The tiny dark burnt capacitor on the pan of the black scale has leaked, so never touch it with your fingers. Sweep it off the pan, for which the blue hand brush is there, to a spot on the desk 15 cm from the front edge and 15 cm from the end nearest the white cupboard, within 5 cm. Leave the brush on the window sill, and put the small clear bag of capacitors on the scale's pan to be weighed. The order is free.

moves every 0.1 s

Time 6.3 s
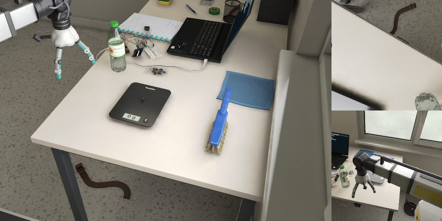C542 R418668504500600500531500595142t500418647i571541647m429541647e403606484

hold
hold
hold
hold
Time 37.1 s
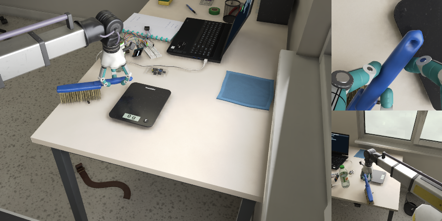C542 R458683500497599514522514403036t500484650i527517646m474515645e440622476

hold
R500500497
R501500493
R502500490
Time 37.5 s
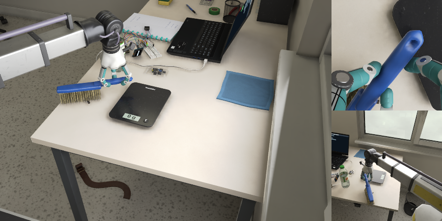C542 R458683498497599514522514403036t500484650i527517646m474515645e440622474

R502501488
R502500488
R502500487499500499500
R502500487
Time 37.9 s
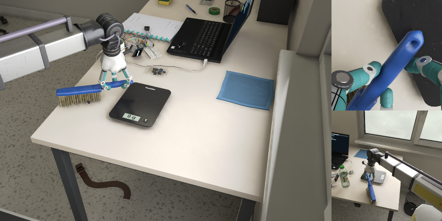C542 R459683494497599514521514403036t500484650i527517646m474515645e441622470

R502500486
R503500486
R503500487
R503500488
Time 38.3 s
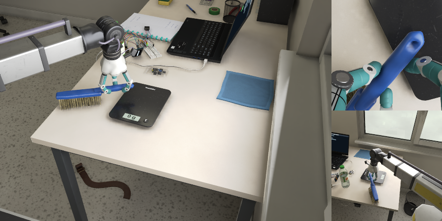C542 R460683488497599513521514403036t500484650i527517646m474514645e441622466

R502500487
R502500488
R502500489
R502500490
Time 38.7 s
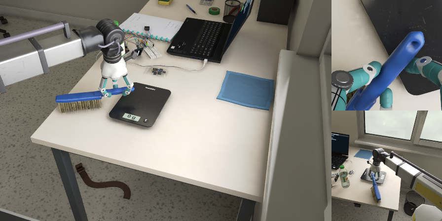C542 R461683483497599513521514403036t500484650i527518646m473514645e441622461

R502500489
R502500490
R502500490
R502500491
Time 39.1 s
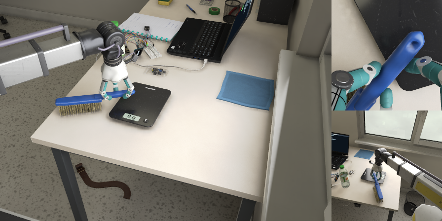C542 R462683479497599513521514403036t500484650i526518646m473514645e442622458

R502500492
R502500493
R502500493
R501500492
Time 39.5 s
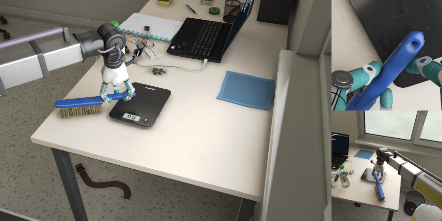C542 R462683476497599513521514403036t500484650i526518646m473514645e442622455

R501500493
R501500493
R502500494
R501500494
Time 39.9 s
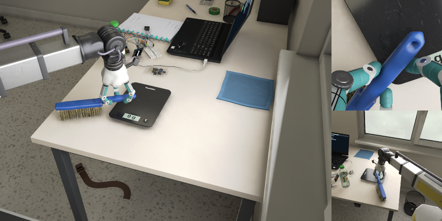C542 R463683473497599513521514403036t500484650i526518646m473514645e443622452

R501500495
R501500496
R501500496
R501500496
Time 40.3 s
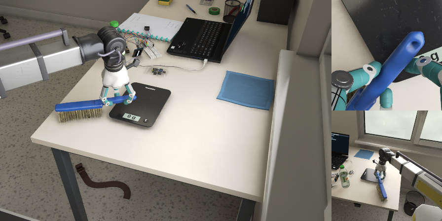C542 R463683471497599513521514403036t500484650i526518646m473514645e443622451

hold
hold
hold
hold
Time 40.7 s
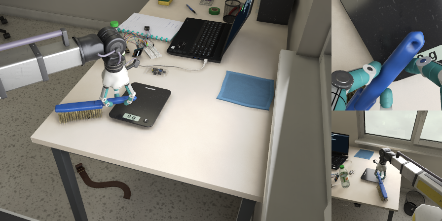C542 R463683471497599513521514403036t500484650i526518646m473514645e443622450

hold
R500500499
R500500500
R499500503
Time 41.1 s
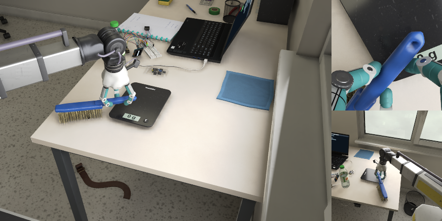C542 R463683471497599513521514403036t500484650i526518646m473514645e443622450

R499500506
R498500507
R498501507500500499500
R499501505
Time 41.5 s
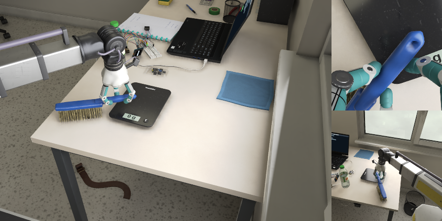C542 R463683473497599513521513403036t500484650i527517646m474514645e443622453

hold
hold
hold
R499498500
